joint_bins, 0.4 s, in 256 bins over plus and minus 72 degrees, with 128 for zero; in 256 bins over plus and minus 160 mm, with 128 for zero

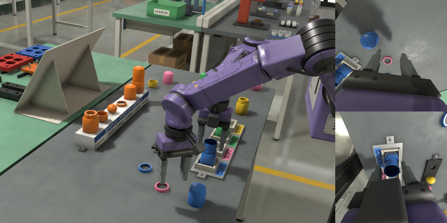R joints 88 -18 88 64 -57 -106 25, 409 200 85, -1 0 -100, 100 1 -1, 56. L joints 151 42 0 102 -32 -61 -27, 476 417 89, 0 0 -100, 80 60 0, 53. Torso joints 701. Base. Camera 318 1276 682, 19 -88 -42, -96 -25 9

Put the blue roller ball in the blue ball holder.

136 146 135 152 139 118 140 178 126 126 130 129 127 130 130 143 132 128 128 128
